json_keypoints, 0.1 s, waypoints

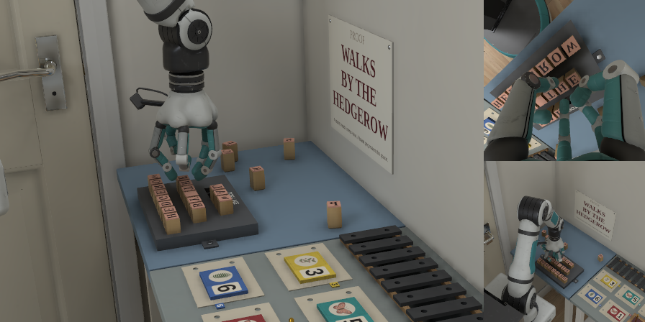R 488 148 66, -6 1 -100, 99 -15 -6, 27, tips 0 -28 147, 26 -9 108, 11 15 147, -11 15 146, -26 -8 108. Camera 107 -1126 559, 33 88 -34, 93 -37 -6
{"arm": {"points": [495.3, 146.8, 185.7, 464.7, 151.6, 67.4, 511.2, 144.6, 64.5], "thumb": [0.0, -28.3, 146.6], "index": [26.0, -8.8, 107.8], "middle": [10.6, 14.9, 147.0], "ring": [-10.6, 14.8, 146.1], "little": [-25.7, -8.4, 108.3]}}

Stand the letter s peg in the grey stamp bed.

{"arm": {"points": [520.4, 160.1, 190.9, 490.4, 164.0, 72.4, 536.9, 157.2, 69.8], "thumb": [0.0, -27.7, 146.8], "index": [26.1, -8.9, 108.0], "middle": [10.4, 14.7, 146.6], "ring": [-10.5, 14.8, 146.7], "little": [-26.2, -8.4, 108.8]}}
